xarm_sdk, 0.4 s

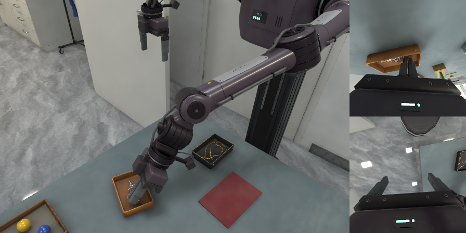R 483 -204 225, 0 0 -100, 0 100 0, 110. L 794 118 24, 57 -10 -82, 45 87 20, 3. Camera 959 469 577, -51 -60 -61, -77 64 1
right.set_servo_cartesian([482.9, -204.1, 225.2, 180.0, -0.1, -180.0])
right.set_gripper_position(850)
left.set_servo_cartesian([794.4, 118.4, 23.6, 165.9, 32.7, 144.9])
left.set_gripper_position(22)

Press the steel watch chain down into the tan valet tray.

right.set_servo_cartesian([483.0, -204.1, 225.1, 179.9, -0.1, -180.0])
left.set_servo_cartesian([792.3, 119.3, 24.1, 166.0, 32.6, 145.0])
left.set_gripper_position(0)
